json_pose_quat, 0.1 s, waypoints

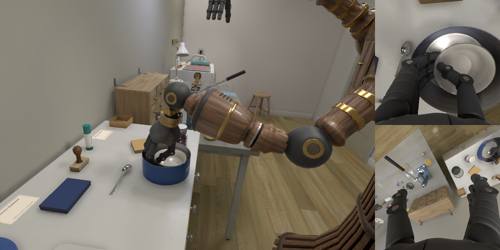R 667 25 1346, 0 0 -100, 0 100 0, 126, tips 0 -75 145, 23 74 147, 0 74 147, -23 74 147. L 652 456 893, 26 5 -96, -60 -77 -20, 0, tips 0 7 143, 23 -6 147, 0 -9 148, -23 -5 146. Camera 296 905 1274, 45 -80 -40, -86 -51 7
{"right": {"position": [0.667, 0.025, 1.346], "rotation": [0.002, -0.001, -1.000, 0.001], "gripper": 0.126, "thumb": [0.000, -0.075, 0.145], "index": [0.023, 0.074, 0.147], "middle": [0.000, 0.074, 0.147], "ring": [-0.023, 0.074, 0.147]}, "left": {"position": [0.652, 0.456, 0.893], "rotation": [0.066, -0.935, 0.330, -0.117], "gripper": 0.000, "thumb": [0.000, 0.007, 0.143], "index": [0.023, -0.006, 0.147], "middle": [0.000, -0.009, 0.148], "ring": [-0.023, -0.005, 0.146]}}

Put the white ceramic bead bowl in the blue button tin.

{"right": {"position": [0.662, 0.026, 1.348], "rotation": [0.000, -0.001, -1.000, 0.000]}, "left": {"position": [0.649, 0.456, 0.893], "rotation": [0.066, -0.934, 0.332, -0.117], "thumb": [0.000, -0.003, 0.138], "index": [0.023, 0.000, 0.144], "middle": [0.000, 0.004, 0.141], "ring": [-0.023, -0.001, 0.144]}}
